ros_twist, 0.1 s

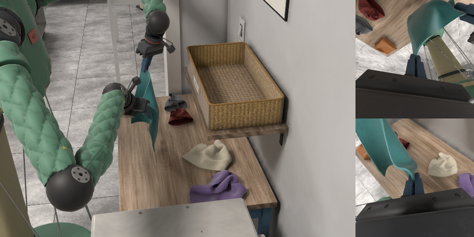R 530 -77 1018, 52 52 -68, 80 -58 17, 3. L 539 74 1132, -30 11 -95, -71 -69 15, 3. Base. Camera 495 -1550 1871, 9 85 -52, 99 -12 -3

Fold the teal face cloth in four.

right_twist: {linear: {x: -0.023, y: 0.031, z: 0.027}, angular: {x: -0.30, y: 0.16, z: 0.29}}
right_gripper: {position: 0.000}
left_twist: {linear: {x: -0.015, y: 0.079, z: -0.019}, angular: {x: -0.21, y: -0.17, z: -0.38}}
left_gripper: {position: 0.000}
cmd_vel: {linear: {x: 0.000, y: 0.000}, angular: {z: 0.00}}
